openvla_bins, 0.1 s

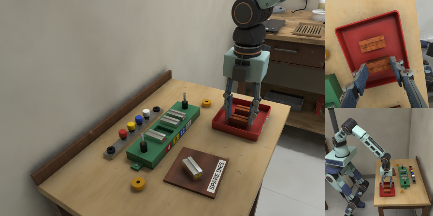R 216 18 707, 7 83 56, 84 25 -48, 51. Base. Camera 465, -7 -83 -56

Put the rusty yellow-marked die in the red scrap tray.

128 128 128 128 128 128 122 128 128 128
